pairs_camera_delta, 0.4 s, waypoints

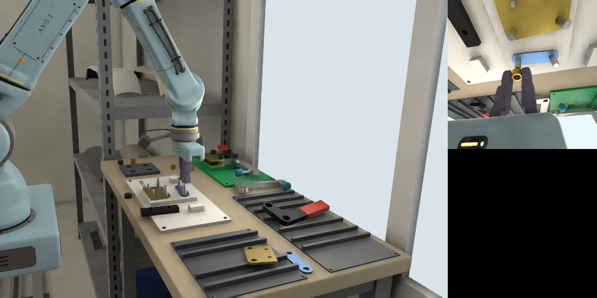R -94 63 968, -2 97 23, -42 -22 88, 14. Base. Camera 352, 3 -97 -24

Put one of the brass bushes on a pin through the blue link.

position x=-1 y=+5 z=+1 rotation rx=+0.3 ry=+0.1 rz=-0.7 grip=-14 | base forward=+0 left=+0 turn_left=+0.0
